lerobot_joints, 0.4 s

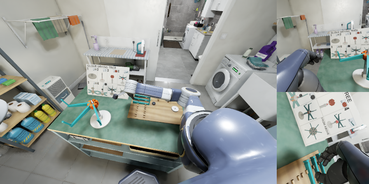R joints 47 70 -86 98 31 -85 50, 553 -246 1019, -1 -27 -96, 99 -12 2, 21, tips 15 29 125, 24 65 126, 7 65 125, -10 40 66, -21 39 59. L joints 5 106 108 83 -56 -112 -87, 515 350 1169, 15 -58 -80, -92 21 -32, 96, tips 15 12 123, 21 -106 124, 4 -106 125, -13 -107 122, -28 -104 102. Torso joints 666. Base. Camera 106 -41 1532, 63 -36 -69, -50 -87 0
{"right_j1.pos": 46.9, "right_j2.pos": 69.8, "right_j3.pos": -86.1, "right_j4.pos": 97.9, "right_j5.pos": 30.9, "right_j6.pos": -85.3, "right_j7.pos": 50.3, "right_grip.pos": 22, "right_thumb_x.pos": 15.5, "right_thumb_y.pos": 29.2, "right_thumb_z.pos": 124.7, "right_index_x.pos": 23.8, "right_index_y.pos": 65.3, "right_index_z.pos": 125.6, "right_middle_x.pos": 6.6, "right_middle_y.pos": 64.7, "right_middle_z.pos": 125.3, "right_ring_x.pos": -9.7, "right_ring_y.pos": 40.3, "right_ring_z.pos": 65.7, "right_little_x.pos": -21.2, "right_little_y.pos": 38.9, "right_little_z.pos": 59.4, "left_j1.pos": 5.3, "left_j2.pos": 106.0, "left_j3.pos": 107.8, "left_j4.pos": 82.9, "left_j5.pos": -55.8, "left_j6.pos": -112.3, "left_j7.pos": -86.7, "left_grip.pos": 100, "left_thumb_x.pos": 15.0, "left_thumb_y.pos": 12.1, "left_thumb_z.pos": 123.1, "left_index_x.pos": 21.1, "left_index_y.pos": -105.7, "left_index_z.pos": 124.2, "left_middle_x.pos": 4.0, "left_middle_y.pos": -106.3, "left_middle_z.pos": 125.3, "left_ring_x.pos": -12.5, "left_ring_y.pos": -106.9, "left_ring_z.pos": 121.6, "left_little_x.pos": -28.1, "left_little_y.pos": -104.4, "left_little_z.pos": 102.2, "t1.pos": 666.0, "forward.pos": 0.0, "left.pos": 0.0, "turn_left.pos": 0.0}

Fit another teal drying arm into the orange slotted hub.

{"right_j1.pos": 46.4, "right_j2.pos": 61.2, "right_j3.pos": -88.9, "right_j4.pos": 82.3, "right_j5.pos": 20.2, "right_j6.pos": -86.3, "right_j7.pos": 68.0, "right_grip.pos": 22, "right_thumb_x.pos": 15.3, "right_thumb_y.pos": 28.8, "right_thumb_z.pos": 125.0, "right_index_x.pos": 24.3, "right_index_y.pos": 65.9, "right_index_z.pos": 126.0, "right_middle_x.pos": 6.6, "right_middle_y.pos": 64.6, "right_middle_z.pos": 125.4, "right_ring_x.pos": -9.7, "right_ring_y.pos": 40.3, "right_ring_z.pos": 65.2, "right_little_x.pos": -21.0, "right_little_y.pos": 38.9, "right_little_z.pos": 59.4, "left_j1.pos": 5.4, "left_j2.pos": 106.1, "left_j3.pos": 107.8, "left_j4.pos": 82.9, "left_j5.pos": -55.9, "left_j6.pos": -112.3, "left_j7.pos": -86.6, "left_grip.pos": 100, "left_thumb_x.pos": 15.0, "left_thumb_y.pos": 12.0, "left_thumb_z.pos": 123.1, "left_index_x.pos": 21.1, "left_index_y.pos": -105.7, "left_index_z.pos": 124.2, "left_middle_x.pos": 4.0, "left_middle_y.pos": -106.2, "left_middle_z.pos": 125.3, "left_ring_x.pos": -12.6, "left_ring_y.pos": -106.9, "left_ring_z.pos": 121.6, "left_little_x.pos": -28.2, "left_little_y.pos": -104.4, "left_little_z.pos": 102.2, "t1.pos": 665.2, "forward.pos": 0.1, "left.pos": 0.0, "turn_left.pos": 0.0}
